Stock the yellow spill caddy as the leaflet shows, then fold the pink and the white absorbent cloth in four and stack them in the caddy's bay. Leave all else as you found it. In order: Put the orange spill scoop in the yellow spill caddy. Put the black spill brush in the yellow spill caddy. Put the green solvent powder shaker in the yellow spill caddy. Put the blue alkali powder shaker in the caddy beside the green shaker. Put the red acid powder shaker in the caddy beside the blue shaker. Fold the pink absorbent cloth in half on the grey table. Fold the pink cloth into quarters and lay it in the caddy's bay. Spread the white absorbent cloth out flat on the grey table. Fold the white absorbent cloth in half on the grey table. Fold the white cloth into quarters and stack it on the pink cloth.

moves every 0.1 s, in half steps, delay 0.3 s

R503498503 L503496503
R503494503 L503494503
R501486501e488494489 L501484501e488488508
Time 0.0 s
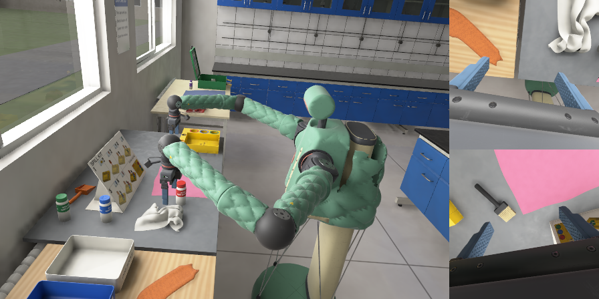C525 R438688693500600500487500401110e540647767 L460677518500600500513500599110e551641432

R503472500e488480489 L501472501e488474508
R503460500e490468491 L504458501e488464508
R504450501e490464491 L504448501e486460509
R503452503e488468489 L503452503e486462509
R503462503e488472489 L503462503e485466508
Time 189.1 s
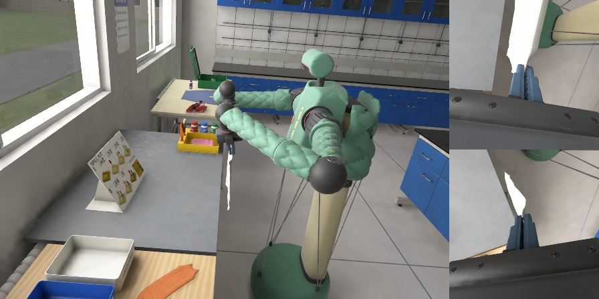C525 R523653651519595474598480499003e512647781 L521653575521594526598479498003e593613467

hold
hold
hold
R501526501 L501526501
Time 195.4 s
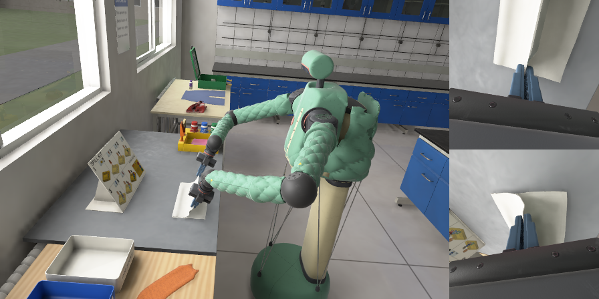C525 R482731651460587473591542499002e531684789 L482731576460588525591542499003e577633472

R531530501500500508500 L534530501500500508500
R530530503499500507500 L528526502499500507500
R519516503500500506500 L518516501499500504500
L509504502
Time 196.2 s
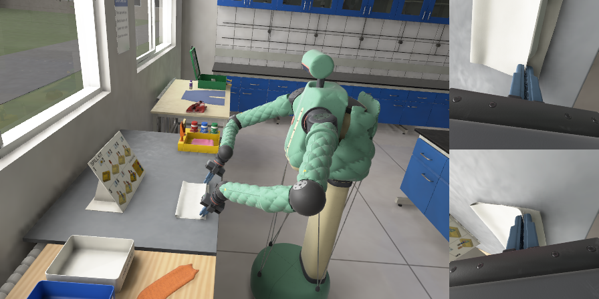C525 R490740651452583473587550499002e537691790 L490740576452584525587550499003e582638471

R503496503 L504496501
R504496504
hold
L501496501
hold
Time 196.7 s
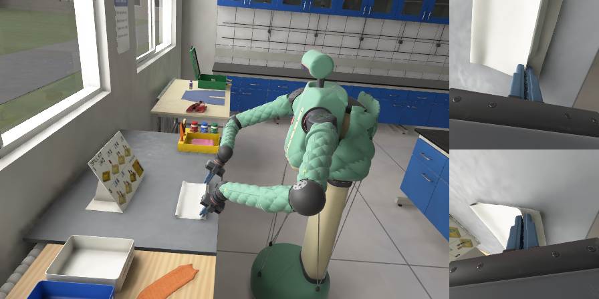C525 R490740651452583473587550499002e537691790 L490740576452584525587550499003e582637470

hold
R507490501500500500528 L507490501499500501527
R510484501 L510484501
R511482502 L513482501
R511480502 L513482501
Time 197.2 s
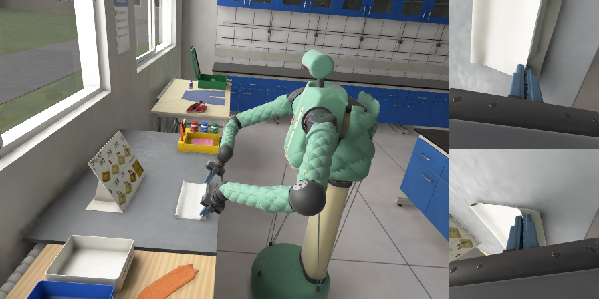C525 R491740651452584473587550499002e537691790 L491740576452584525587550499003e583637470

R517460502 L513474501
R518436498503498500500 L511464502
R508418483514482499500 L513458504
R493416464527462497500e417420451 L514456505501496499500
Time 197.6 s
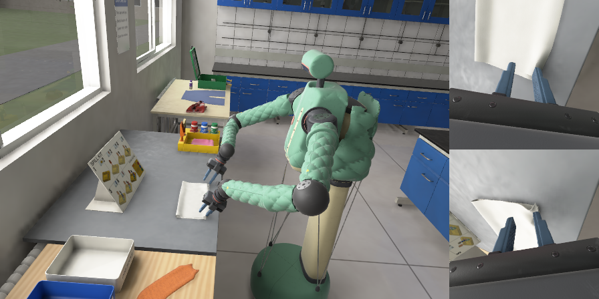C525 R493735652452584473587550499030e536689791 L493736576452584525586550499030e585636469

R472432450537448496500 L514444518508476491500
R459456444538444494500 L510436536516456482500
R449474440538440491500 L504444552519442477500e439496520
R446482440535438491500 L498460558520436475500
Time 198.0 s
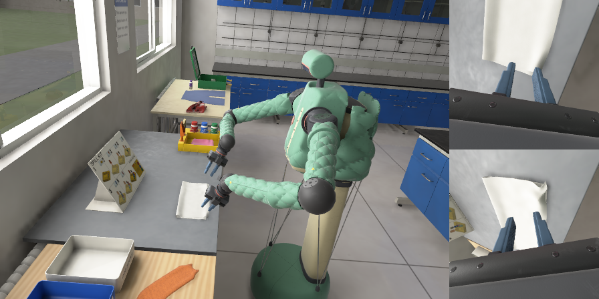C525 R490719644460589479583545532030e523676783 L495725578452585523588547510030e588634468

R445488441532438492500 L493474561519436477500
R445492439529436489500 L493484561517434478500
R445494439528436487500 L491486560516434479500
R444496440526434486500 L490488561516432482500e410522551
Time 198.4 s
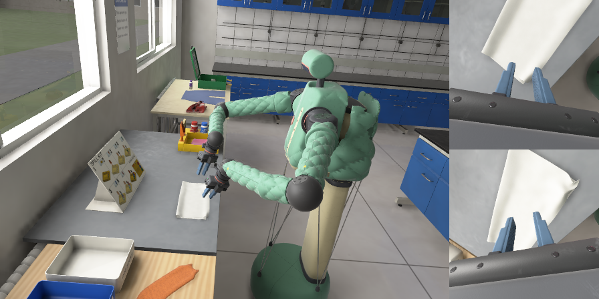C525 R479717631473596487562527574030e508660766 L494718590459590515580527554030e575634473

R445498441522434485500 L489492563515430484500e409522555
R448498447519438485500 L489494563515430484500e413526559
R460498458515448487500 L488494560512430484500e420528557
R472494471509462490500 L488494554511432488500e429528557
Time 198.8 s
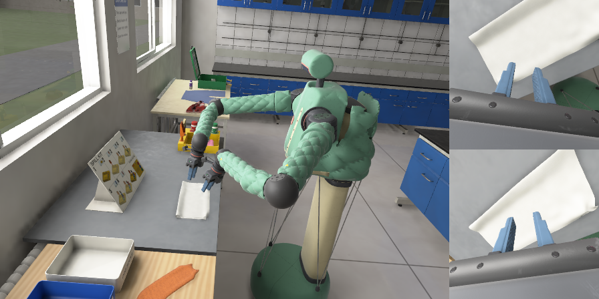C525 R467717618488599496523507597030e500650746 L491717601465594507547511588030e558639482

R488496486504478496500 L495494544508444491500e445520545
L497494533505460494500e462520536
L499494518503478497500e480512519
hold
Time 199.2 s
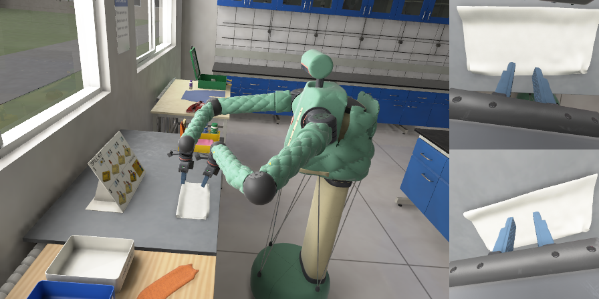C525 R462717613495600500500500600030e497647734 L489717610471596501509502600030e544643493

hold
hold
hold
hold
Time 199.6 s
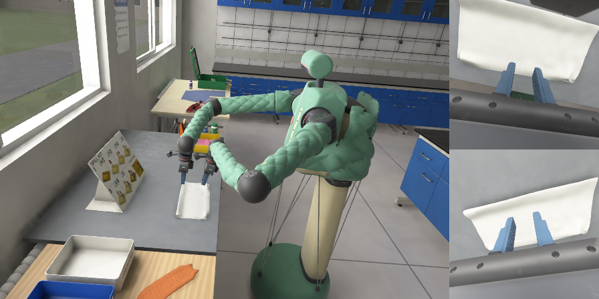C525 R462717612495600500499500600030e497647734 L489716612473596499499501600030e542644495

hold
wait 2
R503522503500500500540 L504524504500500500540
R504552504 L506552505
R506576505 L506574505
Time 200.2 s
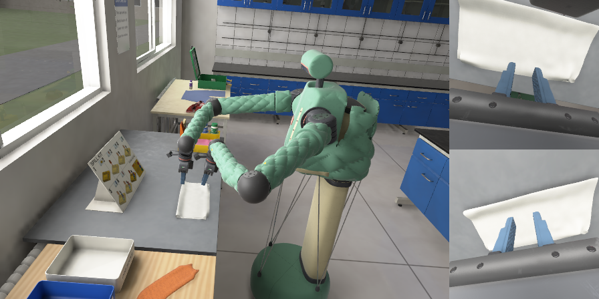C525 R462717613495600500499500600030e497647734 L489716613473596499499501600030e541644495

R506578505 L506576505e498536511
R506568505 L507570504e498532511
R507554504 L507556504e499530510
R506540503 L506540505e497520506
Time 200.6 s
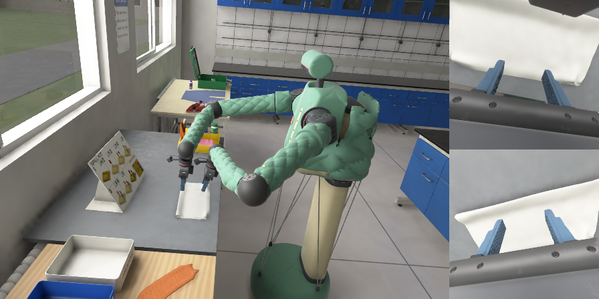C525 R462728613495600500499500600070e499654734 L489728613473596499499500600070e541651497

R506532503 L504532504e499518504
R503526503 L501526501e499518507
R501524501 L501524501e499514504
R501514501 L503514503
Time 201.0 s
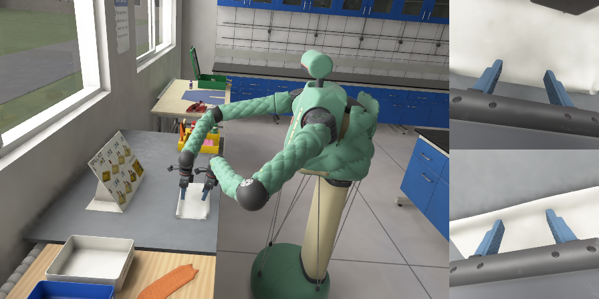C525 R463740614495600500499500600070e500660733 L490740614473596499499500600070e541656498

L503504503
L501504501500500500500
hold
R501502501500500500490 L501504501500500500490
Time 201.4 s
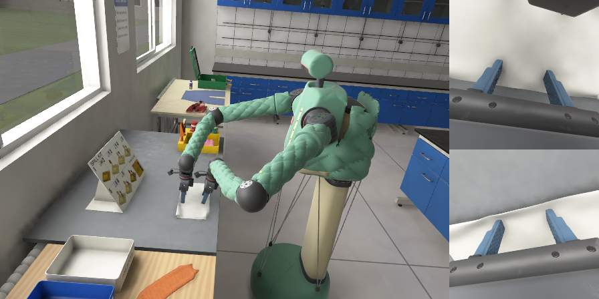C525 R463743614495600500499500600070e500661733 L490743614472596500499500600070e541657499

R503502503500500500490 L501504501500500500490
R503502503500500500490 L503504500500500500490
R503502503500500500490 L503504500500500500490
R503502503500500500490 L504504501500500500490
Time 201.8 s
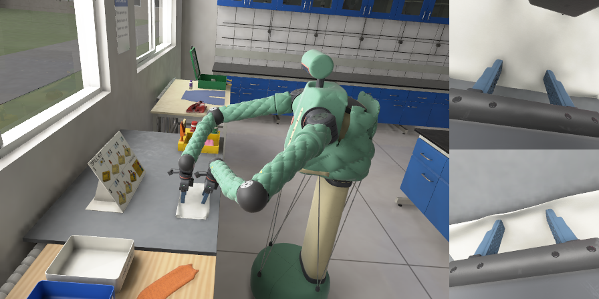C525 R463743613495600500499500600062e500661732 L490743614472596500499500600070e541657498

R503502503500500500490 L503504503499500499490
R503502503500500500490 L503504503499500499490
R501502501500500500490 L501504501500500500490
R501502501500500500490 L503504500500500500490
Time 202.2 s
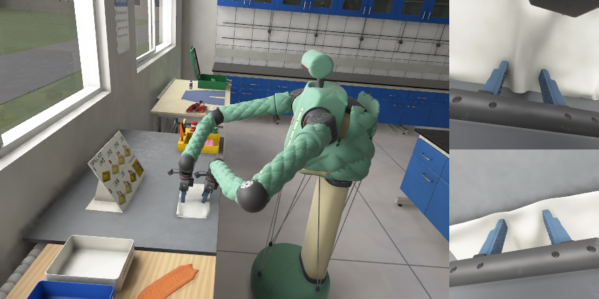C525 R463743614495600500499500600051e500661732 L490743614472596500499500600050e541657498

R503502503500500500490 L503504500500500500490
R503502503500500500490 L503504500500500500490
R503502503500500500490 L503504500500500500490
R503502503500500500490 L504504501499500499490
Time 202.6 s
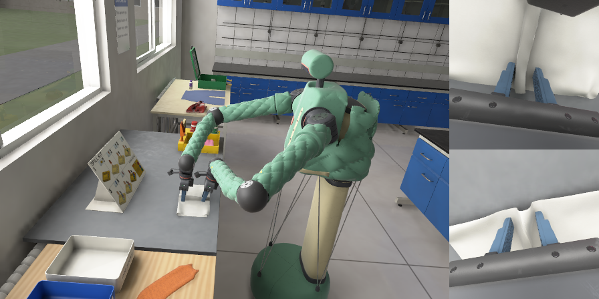C525 R463743613495600500499500600031e500661732 L490743614472596500500500600031e541657498

R502502504500500500490 L504504501499500499490
R502502504500500500491 L504504501500500500493
R503502503500500500494 L504504501500500500493
R501502501500500500495 L504504501500500500494
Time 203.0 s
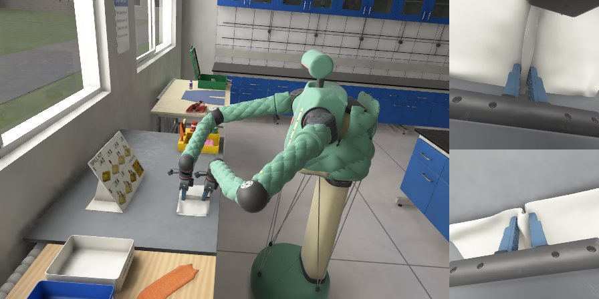C525 R463743613495600500499500600012e500661732 L490743614472596500500500600014e541657498

L504504501500500497494
L503504503500500497495
hold
R501502501500502500490 L503504503500500500500
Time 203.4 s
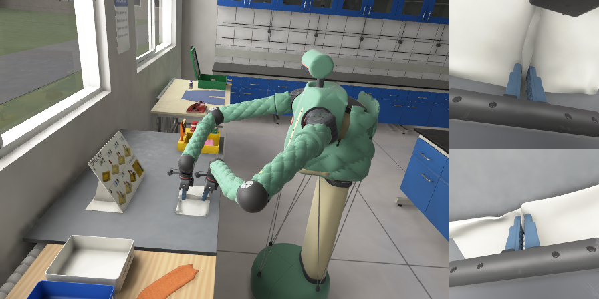C525 R463743614495600500499500600004e500661732 L490743614472596500500500600011e542657498

hold
R503498503 L503500500
R503476503 L503480500
R501452501 L504456501
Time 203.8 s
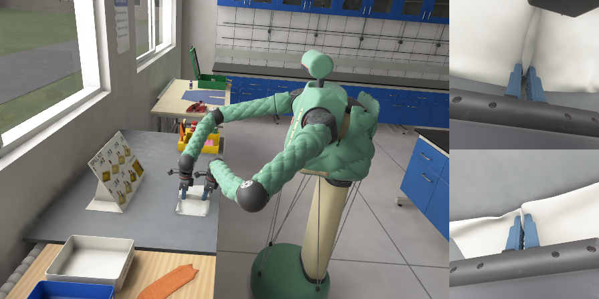C525 R463743613495600500500500600004e500661732 L490743614473596500500500600010e541657498

R501436501 L503440503
R503438503e493470496 L504440504e493472496
R503460503 L503460503
R501484501
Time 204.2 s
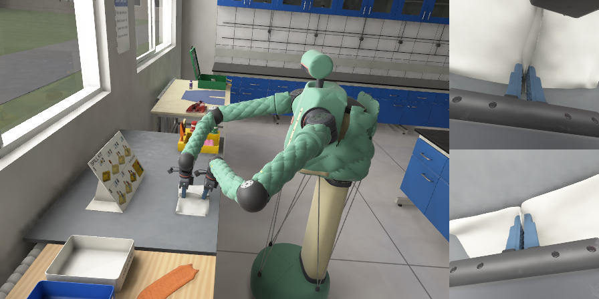C525 R463738613495600500500500600003e499658734 L490737614473596500500500600009e542654497

hold
hold
hold
R503496503
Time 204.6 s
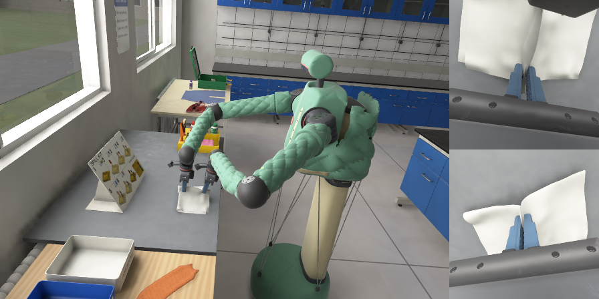C525 R463732614495600500500500600003e499655734 L490731614473596500500500600009e541652497

R503492503 L504492501
R503468503 L504468501
R503438503500498503500 L503442503
R502414504500500503500 L503420500
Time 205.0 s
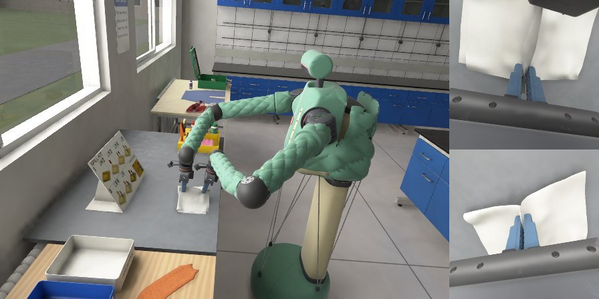C525 R463732614495600500500500600003e499655734 L490731614473596500500500600009e541651497

R503404506500504500500 L503408497499502501500e498458493
R502390510500512500500 L501392496499512501500e502448489
R504382520500520500500 L500382500500520500500e504442487
R503390541500526500500 L497392519500526500500
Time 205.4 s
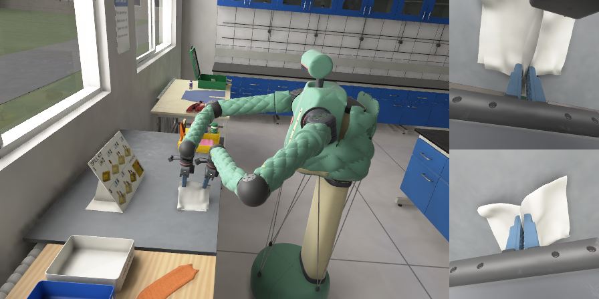C525 R463719614494600500500500600003e497647736 L490719613473596500500500600009e542645495

R503406565500532500500e504458549 L490406540500532500500
R501434591500540500500e512470570 L487432559500540500500
R502458605500546500500e518484579 L484456567500546500500
R503468615500550500500 L484468580500550503500
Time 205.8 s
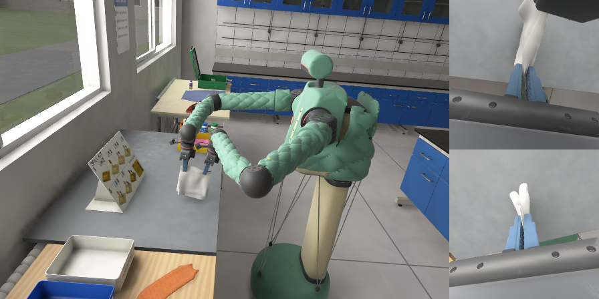C525 R463696620494600501515500599003e497636744 L489697615472596504515500599009e540634494

R504468623503550500500 L483468587501550501500
R503466627503548500500 L481466594501548501500
R503466627500546500500e538488595 L480466599501546501500e438488571
R503470630500544500500 L482470603501544501500
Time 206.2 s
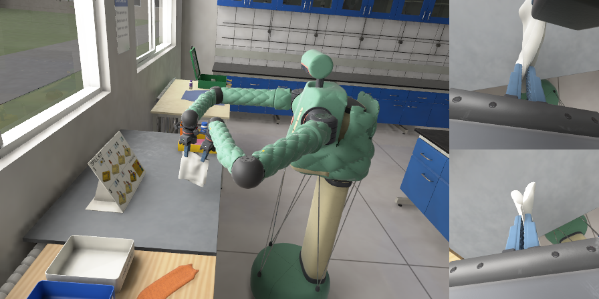C525 R463688641494600503546501589003e502633764 L485688629475596513546500589009e531631503

R506476630501542501500 L480476601500540503500
R506484630501538501500 L480484604500538503500
R503490627501536501500 L481492607500536503500e442508590
R503494630501534501500 L479496614500534503500e441504600
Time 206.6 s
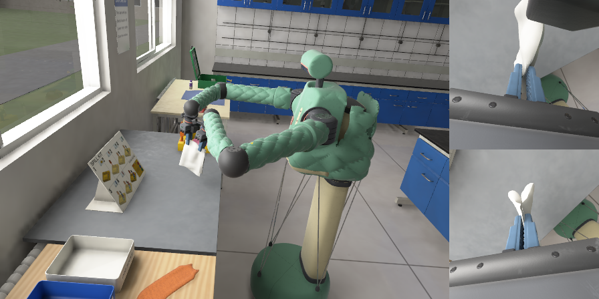C525 R463682667495600505572500570003e512630786 L481682649480596521572500569009e518629517

R504496629500530503500 L480496617500530503500e444504606
R504498631500530503500 L478498621502530504500e447510614
R503496630500530503500 L477496623502530504500e453510614
R503498627501530501500 L478496618500528503500e458512616
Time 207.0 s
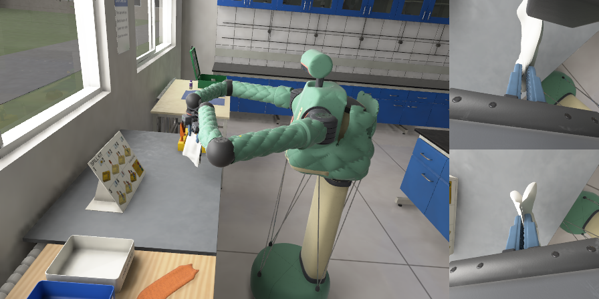C525 R463681694495600507587501549003e525630805 L476681672484595525587501549009e506629537

R503498624501530501500 L479496614500528503500e465512612
R504496623500530503500 L479498614503530503500e471512612
R504496623500530503500 L479498614503530503500
R503496624500532503500e566498547 L478496616502532504500
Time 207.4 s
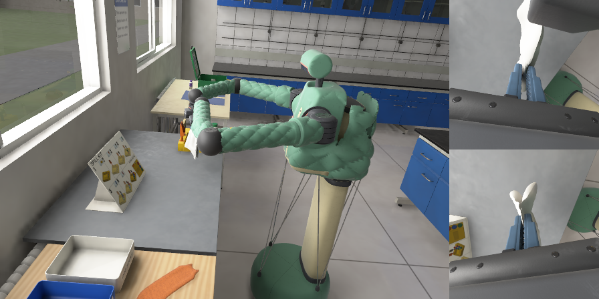C525 R463681725495600508596503527003e542629822 L470681701489595528596503527009e497629560

R501496626500534503500e566494544 L478496618500532506500
R500498625502524504500 L480498617500522506500
R495500623502512507500 L482500617502512507500
R491500625500504508500 L482502620502504510500e503504633
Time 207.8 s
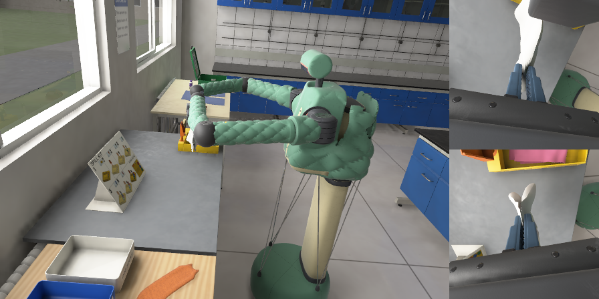C525 R463681751495600508600505504003e558628834 L465681726494595531600505504009e493630584

R490502624502502510500 L485504622500500511500e510500637
R487502627500502511500 L486502625502498513500e516500642
R487504621500500511500 L488504619502498513500e523508638
R488502605502500510500 L489502604500500511500e527504625
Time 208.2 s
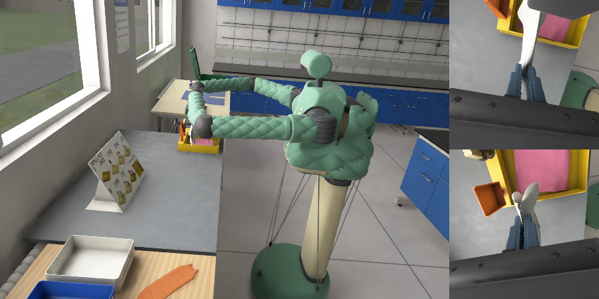C525 R461682775491599509600509499003e573627842 L461682748492595531600509498009e492629610

R492498580503500508500 L491500578500500508500
R496498543 L493498540
R499494513500500503500 L498494509
hold
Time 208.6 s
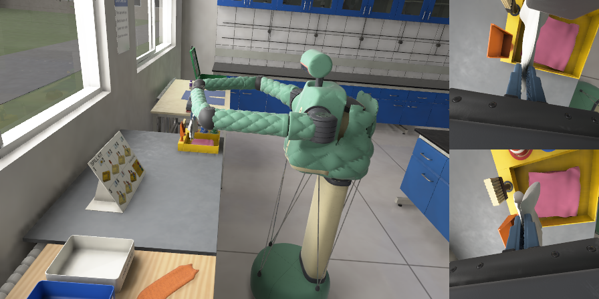C525 R458683798485598509599516499003e583628846 L458683772486594531599516498009e496629632

hold
hold
hold
hold
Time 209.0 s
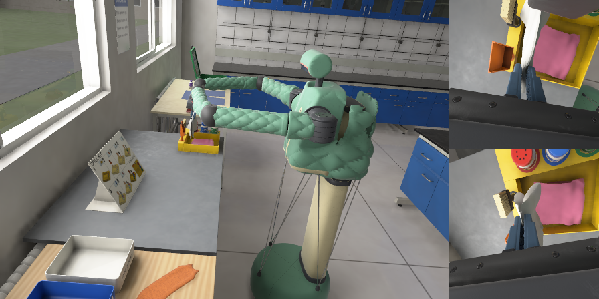C525 R458683802483598509598517499003e584628846 L458683775484594532599517498009e497629634

hold
hold
R495520493500500508500 L495520493499500510500
R493546493501500517500 L491546492499500518500
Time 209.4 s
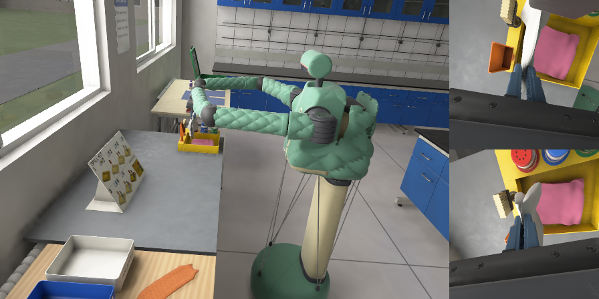C525 R458683802483598509598517499003e584628846 L458684776484594531599517498009e497629634

R495564493501502523500e513514504 L493564493501498523500
R498562496501502525500 L498562496502498524500
R507562495501500525500 L507562495501500525500
R514560497500498524500 L514560497500500524500e508526515
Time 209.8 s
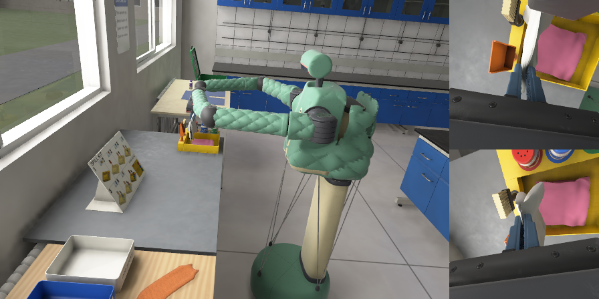C525 R457690801476597510597524499003e587629847 L456690775477592531597525498009e497631633

R525556496500500524500 L525556496501500523500e507522520
R535550497499500521500 L537548496501500520500
R545546495501500520500 L545544495499500518500
R549542496501500517500 L548542495501500517500
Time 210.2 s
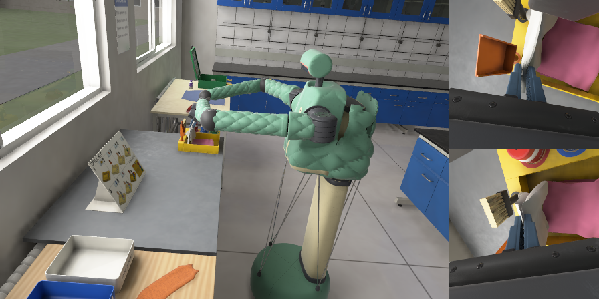C525 R458703801460591510592540499003e594631849 L457703775461587531591541499009e497634633

R552540496501500514500 L552542496501500514500
R552538496499500513500 L552540496499500513500
R554540498499500513500 L554540498499500513500e511524526
R554540498500500511500 L554540498499500510500
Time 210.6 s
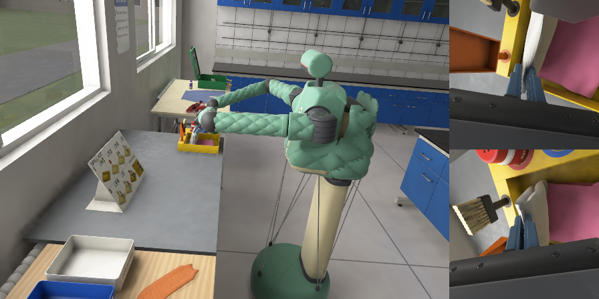C525 R468714801448585510585553499003e605632852 L467714774450580532585553499009e497638633

R554540498500500508500 L555538496500500508500
R552538496500500508500 L551538495500500506500
R552538496 L551538495500500506500
R547534497500500503500 L545534495
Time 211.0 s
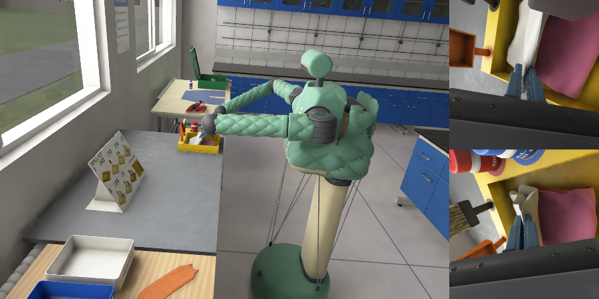C525 R479723801441580510581559498003e613631853 L478723774444576532580560499009e499642636

R528520496500500503500 L532520497
hold
hold
R501496499
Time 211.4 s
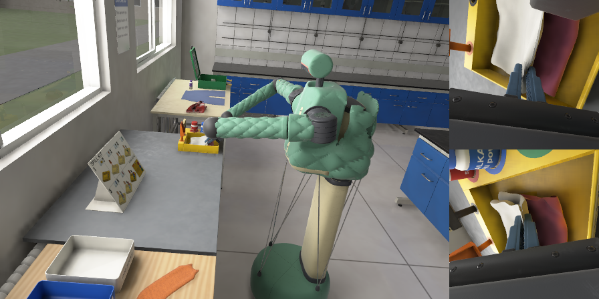C525 R487730800439578510579562498003e618631853 L487730774442575532579562499009e500648638

hold
hold
R503496497 L504496496
R503496494 L504496493
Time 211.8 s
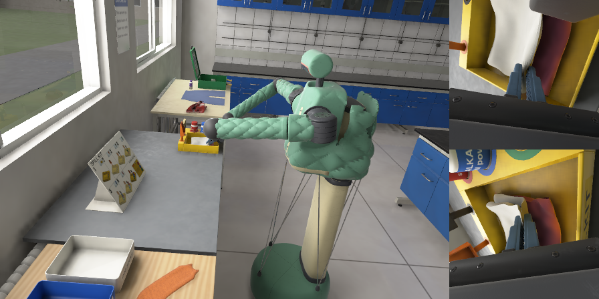C525 R487730800439578510579562498003e618631853 L487730774442575532579561499009e500648638

L501496493e503500508
hold
hold
R503496500
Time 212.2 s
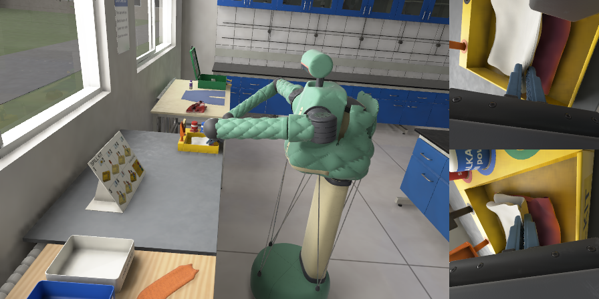C525 R487730800439578510579562498003e618631853 L487730773442575532579562499009e500647637

hold
R504494498500500500537 L504494498501500501531
R510490498 L511490497
R515484498 L517484496
R520480496 L520480496
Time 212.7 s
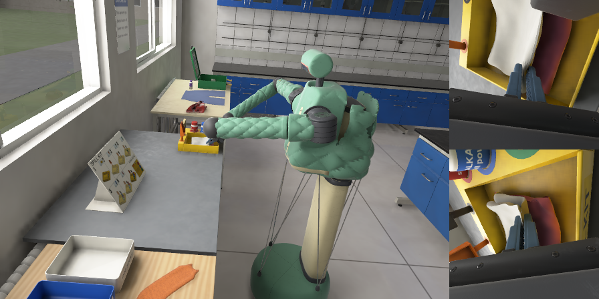C525 R488730800439579510579562498003e618630853 L487730773442575532579562499009e500647637

R522474496 L524474498
R530454497 L530458497
R532430497500500497500 L536436493499500499500e498470509
R524402495498498485500 L541414473495498490500e490452491
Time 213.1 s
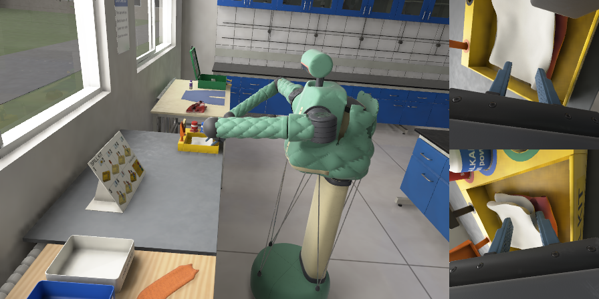C525 R491727800439578510579562498040e622628854 L490727773442574532579562499040e500645637

R505388494496498469500 L539406449492498482500e485450470
R476388494494498456500 L528414422488496475500e481458444
R451394491492498447500 L518424403486496471500e480464430
R434406489492498441500 L508438391484494467500e481470420
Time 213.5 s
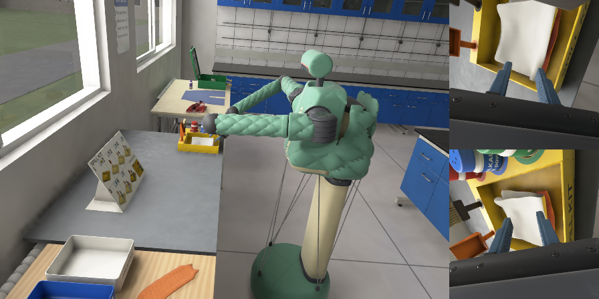C525 R495709800447584509585553498040e628624854 L498712768446579530582557498040e497636633

R433412490492496441500e348524480 L504444384483494463500e483476412
R446426491492496449500e364514476 L500448378481494461500e488482410
R466444493493498464500e399504477 L500450375481494461500e490486407
R487470493496500480500 L502456377480494463500
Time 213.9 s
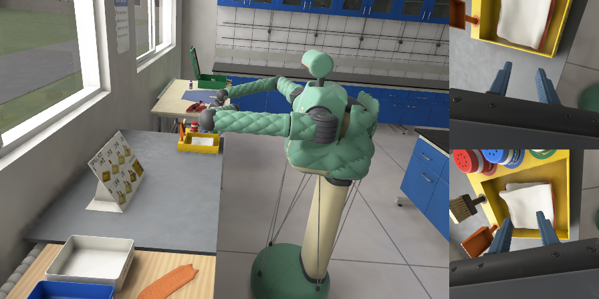C525 R484690799483598503599517498040e607628852 L501698747464591519593537496040e493628615

R497484497 L499458383480494463500
L500466408483496468500
L499474434488496478500
L500486465492498488500
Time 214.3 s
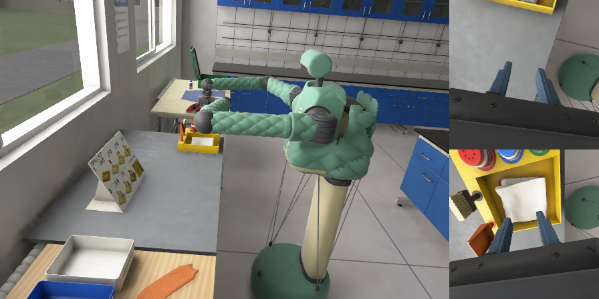C525 R479683798500600500600500498040e595628850 L500690726486599507599515497040e492625595

hold
hold
L503498497
hold
